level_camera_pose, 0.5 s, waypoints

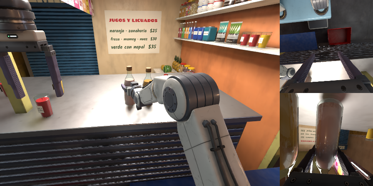R -64 286 726, -33 12 94, -94 0 -33, 62. L -246 137 298, 0 100 0, -99 0 -10, 80. Camera 416, 0 42 91, 100 0 0
R484571431467512594406500467062 L439534325500600500401500490080

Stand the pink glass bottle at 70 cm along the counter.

R486574431468512594405500468052 L439534324
